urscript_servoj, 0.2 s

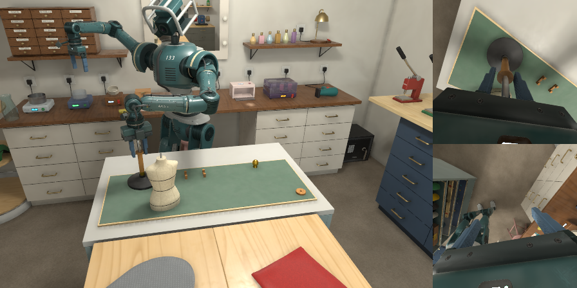R joints 8 116 5 106 118 -95 17, 343 -439 347, 0 0 -100, 0 -100 0, 110. L joints 73 46 -68 81 77 -97 -77, 532 298 148, 0 0 -100, -95 32 0, 39. Torso joints 490. Base. Camera 1153 1212 730, -69 -57 -45, -64 77 0
servoj([0.1310, 2.0176, 0.0850, 1.8525, 2.0604, -1.6496, 0.2912]) # right
rq_move(0) # right
servoj([1.2678, 0.8055, -1.1905, 1.4217, 1.3401, -1.6971, -1.3353]) # left
rq_move(165) # left
set_torso([0.490])
set_base([0.000, 0.000, 0.0000])

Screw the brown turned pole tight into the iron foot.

servoj([0.1292, 2.0181, 0.0858, 1.8518, 2.0606, -1.6490, 0.2908]) # right
servoj([1.2687, 0.8034, -1.1918, 1.4191, 1.3393, -1.6982, -1.3379]) # left
rq_move(255) # left
set_base([0.000, 0.000, -0.0001])
